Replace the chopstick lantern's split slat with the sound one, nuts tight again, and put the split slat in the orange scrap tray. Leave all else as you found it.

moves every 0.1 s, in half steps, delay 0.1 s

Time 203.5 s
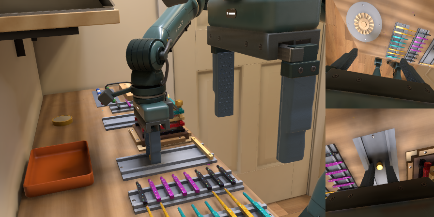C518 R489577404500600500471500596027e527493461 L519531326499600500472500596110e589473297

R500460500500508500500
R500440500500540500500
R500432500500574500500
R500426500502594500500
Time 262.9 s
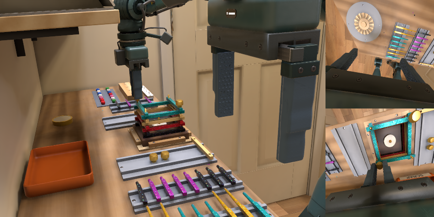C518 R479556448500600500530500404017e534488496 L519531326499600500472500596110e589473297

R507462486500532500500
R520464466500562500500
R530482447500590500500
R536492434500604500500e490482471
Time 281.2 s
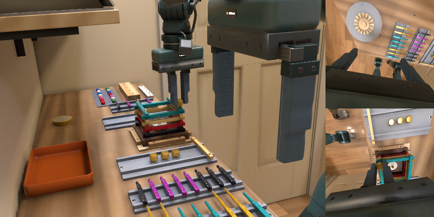C518 R505557433500600500412500452017e536482498 L519531326499600500472500596110e589473297

R500500500500376500500
R500500500500374500500
R500500500500376500500
R500500500500376500500e500502502
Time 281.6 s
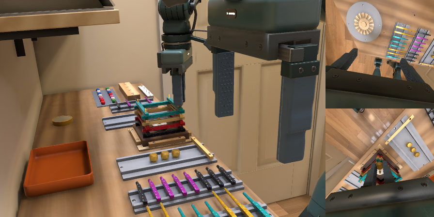C518 R505557433500600500483500401017e536483498 L519531326499600500472500596110e589473297

R500500500500376500500
R500500498500390500510
R500500498500474500500
R500500500500566500500e499494496
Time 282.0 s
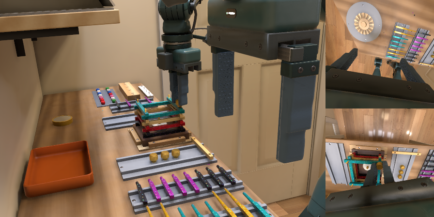C518 R505557433500600500558500418021e536484499 L519531326499600500472500596110e589473297

R500500500500614500500
R500500500500622500500
R500500500500624500500e499492496
R500500500500624500500
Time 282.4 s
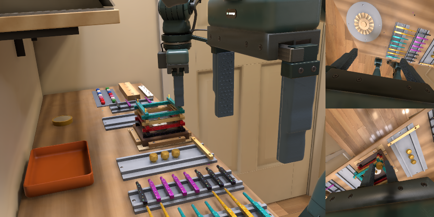C518 R505557433500600500483500401027e536484498 L519531326499600500472500596110e589473297

R500500500500624500500
R500500500500624500500
R500500500500624500500e502488500
R500500500500624500500
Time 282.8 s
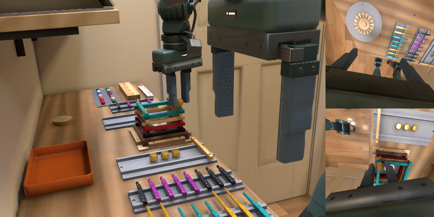C518 R505557433500600500412500452027e536483498 L519531326499600500472500596110e589473297

R500500500500624500500
R500500500500624500500
R500500500500622502500e502490500
R502500500500622502500
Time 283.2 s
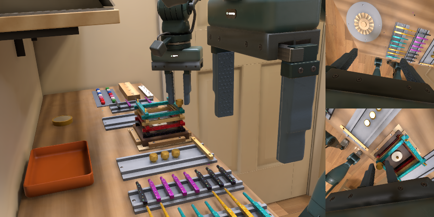C518 R505557433500600500408500538027e536481497 L519531326499600500472500596110e589473297

R502500500500624500500
R500500500500624500500e501486496
R498500500500624500500
R500498500500622500500
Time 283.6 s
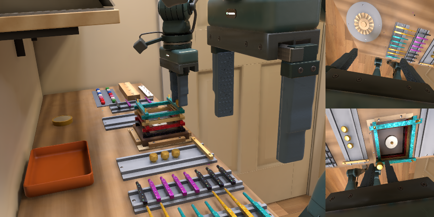C518 R505557433500600500472500596027e536479497 L519531326499600500472500596110e589473297

R500500500500622500500
R500500500500624500500
R500500500500624500500e501486494
R500500502502622500500
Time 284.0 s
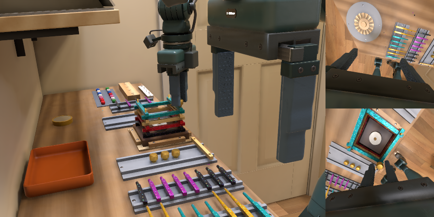C518 R505557433500600499558500582027e537477496 L519531326499600500472500596110e589473297

R500500500502624500500
R500500500500616500484
R500500500500576502500
R500500500500534500500
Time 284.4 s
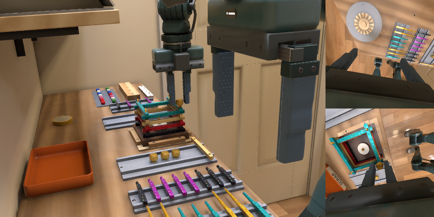C518 R505557433500600500599500512019e537475495 L519531326499600500472500596110e589473297

R500500500500510500500
hold
R500500500500500500492
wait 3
R500500500500450500500e500498500
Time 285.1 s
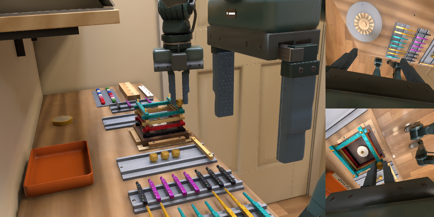C518 R505557433500600500600500504017e537475495 L519531326499600500472500596110e589473297

R500500500500400500500
R500500500500376500500
R500500500500376500500
R500500500500378500500e501506506
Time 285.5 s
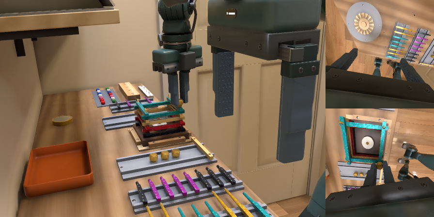C518 R505557433500600500575500566017e537476496 L519531326499600500472500596110e589473297

R500500500500376500500
R500500500500376500500
R500500500500374500500
R500500500500376500500e498508498
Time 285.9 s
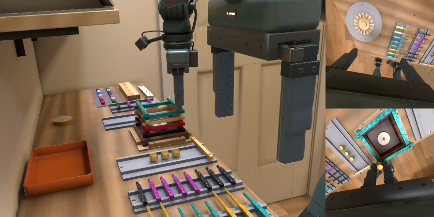C518 R505557433500600500495500600017e537478497 L519531326499600500472500596110e589473297

R500500500500376500500
R500500500500376500500
R500500500500376500500
R500500500500376500500e497506496
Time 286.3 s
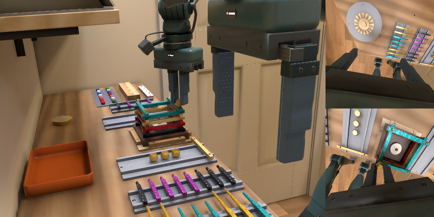C518 R505557433500600500418500558017e537480498 L519531326499600500472500596110e589473297

R500500498502378500500
R500500498500376500500
R500500500500376500500
R500500500500376498500e500504502
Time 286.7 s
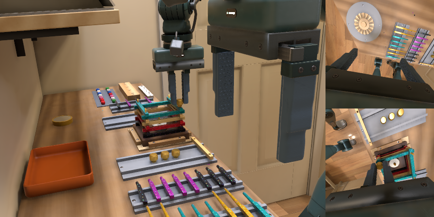C518 R505557433500600500404500472017e536482498 L519531326499600500472500596110e589473297

R500500498500378500500
R500500498500376500500
R500500500500376500500e500502502
R500500500500376498500
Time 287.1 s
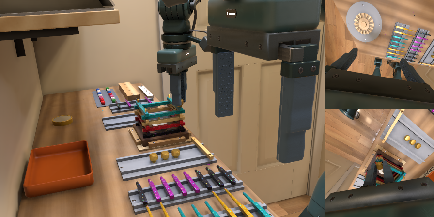C518 R505557433500600500461500408017e536483498 L519531326499600500472500596110e589473297

R500500500500374500500
R500500500500374500500
R500500500500392500510
R500500500500476500500e500496498
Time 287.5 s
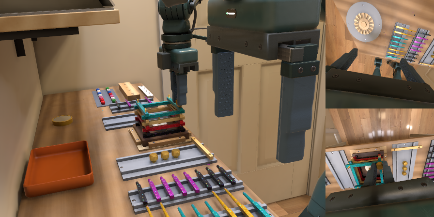C518 R505557433500600500548500412017e536484499 L519531326499600500472500596110e589473297

R500500500500566500500
R500500498500614500500
R500500500500624500500e499494496
R500500500500624500500
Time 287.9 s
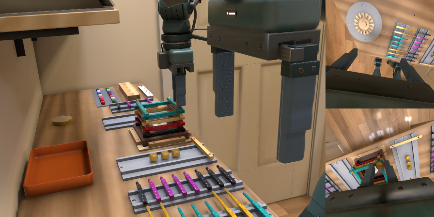C518 R505557433500600500505500400027e536484499 L519531326499600500472500596110e589473297

R500500500500624500500
R502500500500622500500e499494496
R500500500500624500500
R500500500500622500500
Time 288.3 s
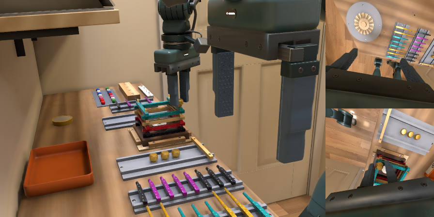C518 R505557433500600500425500433027e536483498 L519531326499600500472500596110e589473297

R500500500500624500500e502488500
R500500500500622500500
R500500500500622502500
R500500500500624500500
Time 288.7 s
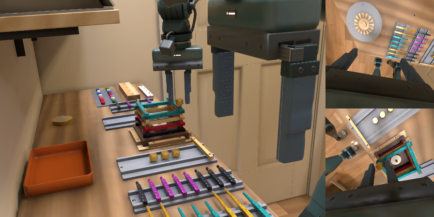C518 R505557433500600500401500516027e536481498 L519531326499600500472500596110e589473297

R500500500500624500500e502488498
R500500500500622500500
R500500500500622500500
R500500502500622500500
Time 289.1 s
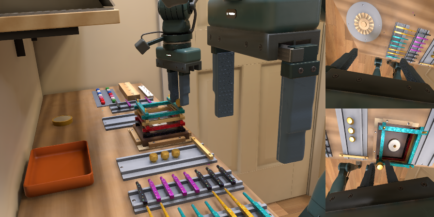C518 R505557433500600500452500587027e536479497 L519531326499600500472500596110e589473297

R500500500500622500500e501488496
R500500500500622500500
R500498500502624500500
R500500500502622500500
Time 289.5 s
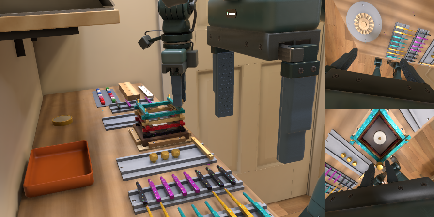C518 R505557433500600499537500593027e537477497 L519531326499600500472500596110e589473297

R500500500500624502500e500484492
R500500500500624502500
R500498500500616500484
R498500500500578500500
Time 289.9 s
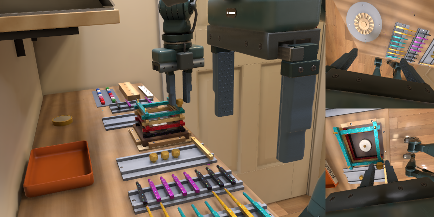C518 R506557433500600500596500529027e537475495 L519531326499600500472500596110e589473297

R498500500500534500500
R500500500500510500500
hold
R500500500500500500493
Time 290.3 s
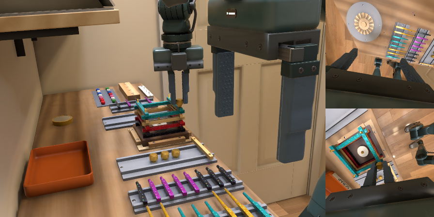C518 R505557433500600500600500503017e537474495 L519531326499600500472500596110e589473297

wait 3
R500500500500450500500
R500500500500400500500e498508502
R500500500500376500500
R500500500500374500500
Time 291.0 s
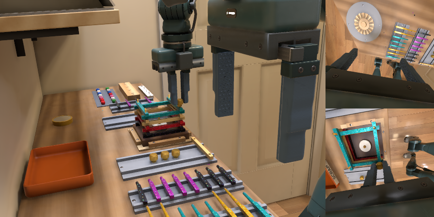C518 R505557433500600500588500547017e537475495 L519531326499600500472500596110e589473297

R500500500500376500500
R500500500500376498500e501504504
R500500500500374498500
R500500500500376500500
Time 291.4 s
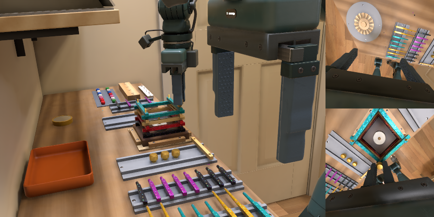C518 R505557433500600500518500598017e537477497 L519531326499600500472500596110e589473297

R500500500500376500500
R500500500500376500500
R500500500500376500500e500502502
R500500500500374500500
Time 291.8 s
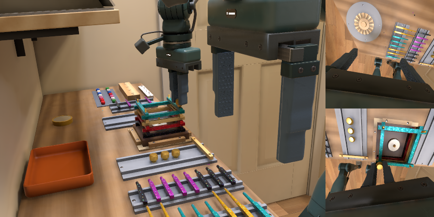C518 R505557433500600500434500575017e536480497 L519531326499600500472500596110e589473297

R500500500500376500500
R500500500500376500500
R500500500500376500500e500504502
R500500500500376500500
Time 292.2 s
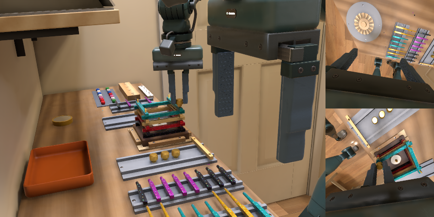C518 R505557433500600500400500495017e536481498 L519531326499600500472500596110e589473297

R500500500500376500500
R500500500500376498500
R500500500500376498500e500504502
R500500500500374500500
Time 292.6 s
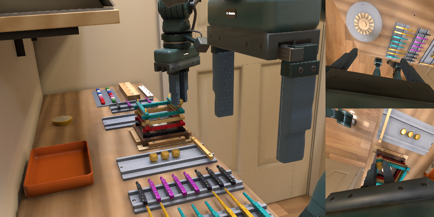C518 R505557433500600500442500418017e536483498 L519531326499600500472500596110e589473297

R500500500500376500500
R500500498500376500500e498506498
R500500498500376500500
R500500500500384500500
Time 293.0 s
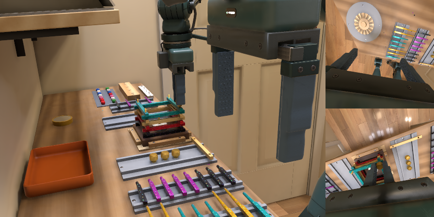C518 R505557433500600500528500404017e536484499 L519531326499600500472500596110e589473297

R500502500500426500500
hold
hold
hold
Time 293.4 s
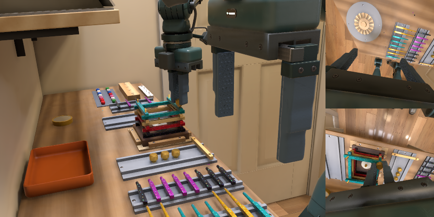C518 R505557433500600500566500425017e536485499 L519531326499600500472500596110e589473297

R500498500500500500500
R500494500
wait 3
R500502500
R500506500500508500510e499494496
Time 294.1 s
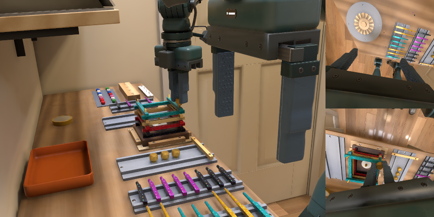C518 R505556433500600500566500425017e536485499 L519531326499600500472500596110e589473297

R500506500500550500500
R500502500500594500500
R500500500500618500500
R500500500500624500500e499492496
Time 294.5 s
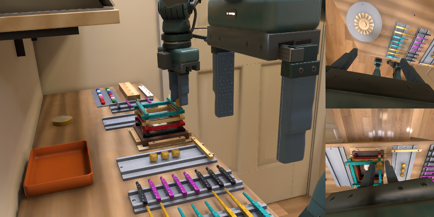C518 R505557433500600500537500407027e536484499 L519531326499600500472500596110e589473297

R500500500500624500500
R500500500500622500500
R500500500500622500500e502490500
R500500500500622500500
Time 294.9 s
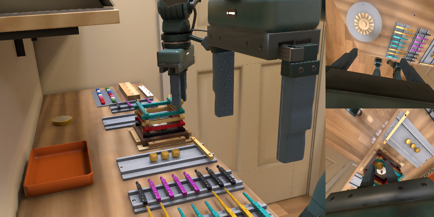C518 R505557433500600500451500413027e536483498 L519531326499600500472500596110e589473297

R500498500500624502500
R500500500500624500500
R500500500500624500500e499494496
R500500500500624500500
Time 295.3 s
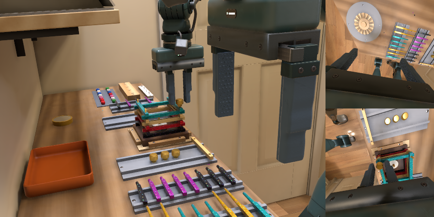C518 R505557433500600500401500483027e536482498 L519531326499600500472500596110e589473297

R500500500500622502500
R500502500500622500500e502488498
R500500500500622500500
R500498500500624500500
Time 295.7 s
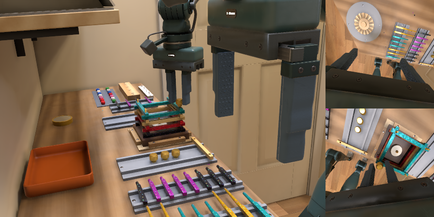C518 R505557433500600500425500566027e536480497 L519531326499600500472500596110e589473297

R502500500500624500500
R500500500500622500500e501486496
R500500500500624500500
R498500500500624500500
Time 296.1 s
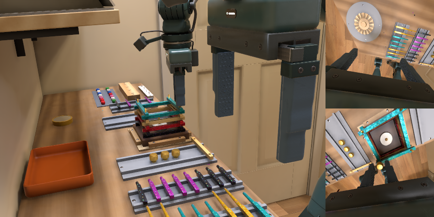C518 R506557433500600500505500600027e537478497 L519531326499600500472500596110e589473297

R500500500502624500500
R500500500502624500500
R500500500500622502500e501486494
R500500500500616502484
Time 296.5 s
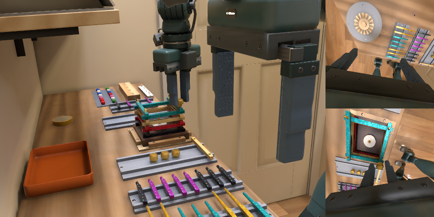C518 R505557433500600500581500558027e537476496 L519531326499600500472500596110e589473297

R500500500500576500500
R500500500500536500500
hold
hold
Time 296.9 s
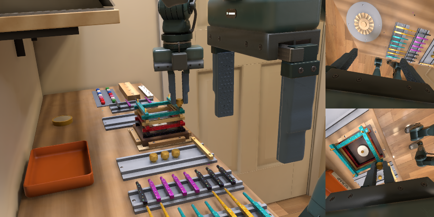C518 R505557433500600500600500505017e537474495 L519531326499600500472500596110e589473297

R500500500500500500493
hold
R500500500500492500500
R500500500500450498500
R500500500500404498500
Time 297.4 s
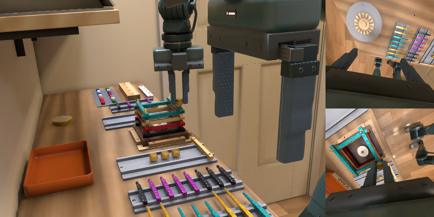C518 R505557433500600500600500506017e537474495 L519531326499600500472500596110e589473297

R500500500500380500500e501504504
R500500500500378500500
R500500500500378500500
R500500500500376500500
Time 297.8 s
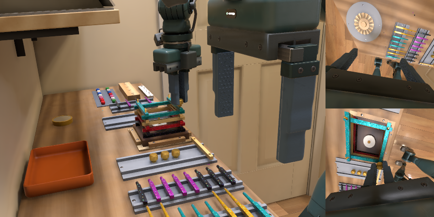C518 R505557433500600500567500574017e537476496 L519531326499600500472500596110e589473297

R500500500500376500500
R500500500500376500500e501504504
R500500500500376498500
R500500500500376498500
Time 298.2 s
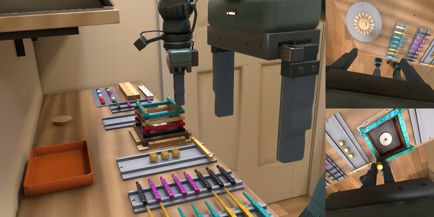C518 R505557433500600500484500599017e537479497 L519531326499600500472500596110e589473297

R500500500500376500500
R500500500500374500500e501506504
R500500500500374500500
R500500500500376500500
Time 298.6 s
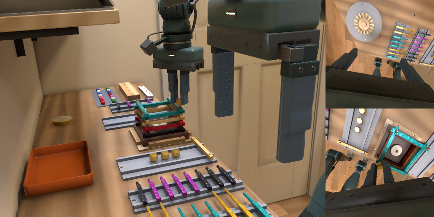C518 R505557433500600500413500549017e536480497 L519531326499600500472500596110e589473297

R500500500500378498500e501504504
R500500500500376498500
R500498498500376500500
R500500500500376500500
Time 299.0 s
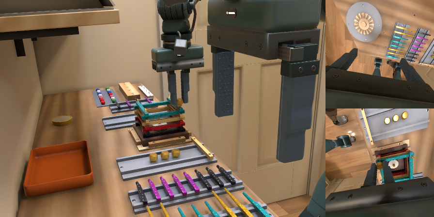C518 R505557433500600500407500462017e536482498 L519531326499600500472500596110e589473297

R500500500500376500500e500502502
R500500500500376500500
R500500500500376500500
R500500500500376498500
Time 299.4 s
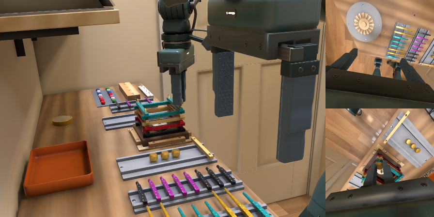C518 R505557433500600500473500404017e536483498 L519531326499600500472500596110e589473297

R500500500500376500500e500500500
R500500500500384500500
R500500500500426500500
R500500500
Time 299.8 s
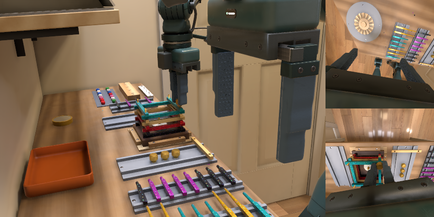C518 R505557433500600500557500418017e536484499 L519531326499600500472500596110e589473297

R500500500500496500500
hold
hold
R500496500
R500494500
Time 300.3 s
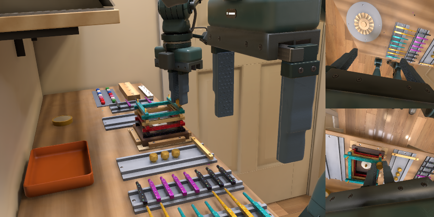C518 R505557433500600500566500425017e536484499 L519531326499600500472500596110e589473297

R500494500
hold
hold
hold
R501484496500514500500
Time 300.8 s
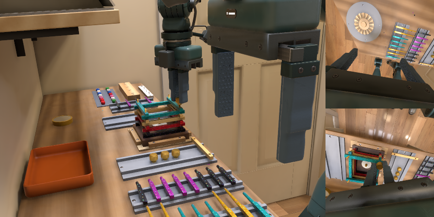C518 R505556433500600500566500425017e536484499 L519531326499600500472500596110e589473297

R502468489500534500500
R501468475500566500500
R501480465500592500500
R502492459500604500500e487484464
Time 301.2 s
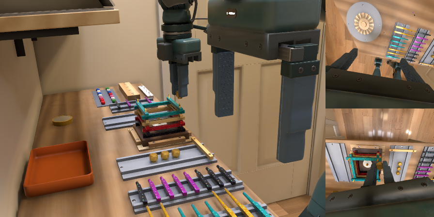C518 R506551431500600500545500411017e536482497 L519531326499600500472500596110e589473297

R504498458500606500500e489480463
R504500456500606500500
R504500456500608500500
R504500456500606500500
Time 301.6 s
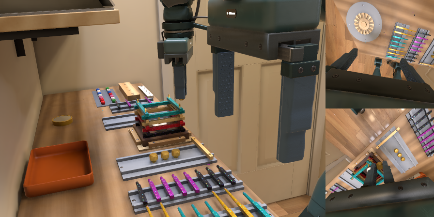C518 R506550422500600500471500404017e533479489 L519531326499600500472500596110e589473297

R504502456500606500500
R504508458498608500500e492488459
R503516463498608502500
R501524473500606502500
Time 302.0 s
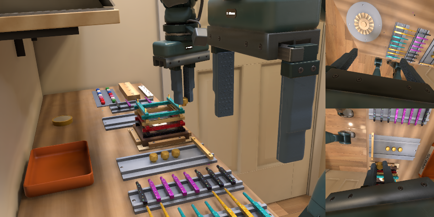C518 R507551413501600500412500452017e531477481 L519531326499600500472500596110e589473297

R501536484500608500500
R501542494500608500500
R502544500500606500500e497504486
R500542500498606500500
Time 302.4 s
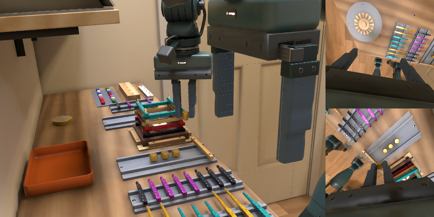C518 R507558409500600500404500528017e530478475 L519531326499600500472500596110e589473297

R500542500498606500500
R500544500500600500500
R500546500500586500500
R500544500500554500500
